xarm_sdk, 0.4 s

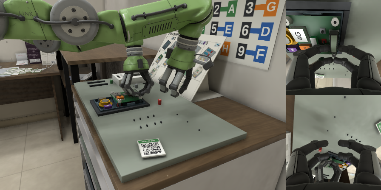R 593 -210 964, -11 16 -98, -84 -55 0, 21, tips 18 -19 130, 18 18 130, -18 19 131, -18 -19 131. L 528 -76 915, 0 -25 -97, 100 4 -1, 15, tips 19 16 131, 18 -14 130, -18 -8 131, -18 8 131. Base. Camera 272 -703 1184, 37 85 -36, 92 -40 1
right.set_servo_cartesian([592.6, -210.3, 964.4, 179.9, 11.3, -56.7])
right.set_gripper_position(142)
right.move_thumb(18.4, -18.7, 130.3)
right.move_index(18.4, 18.4, 130.4)
right.move_middle(-18.4, 19.0, 130.8)
right.move_ring(-18.4, -18.6, 130.6)
left.set_servo_cartesian([528.0, -76.2, 914.8, -179.3, 14.6, 92.3])
left.set_gripper_position(99)
left.move_thumb(18.7, 16.5, 130.7)
left.move_index(18.4, -14.2, 130.3)
left.move_middle(-18.4, -7.6, 131.4)
left.move_ring(-18.4, 7.7, 131.5)
base.move(0.0, 0.0, 0.0)

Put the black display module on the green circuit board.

right.set_servo_cartesian([592.8, -210.5, 964.3, 179.8, 11.2, -56.7])
right.set_gripper_position(140)
right.move_thumb(18.4, -19.1, 130.5)
right.move_index(18.4, 18.1, 130.3)
right.move_middle(-18.4, 19.1, 130.7)
right.move_ring(-18.4, -18.7, 130.6)
left.set_servo_cartesian([527.9, -76.3, 913.6, -179.4, 14.7, 92.3])
left.set_gripper_position(182)
left.move_thumb(18.7, 19.1, 130.7)
left.move_index(18.4, -24.3, 130.5)
left.move_middle(-18.4, -18.9, 130.3)
left.move_ring(-18.4, 19.0, 130.5)
base.move(0.0, -0.1, 0.0)
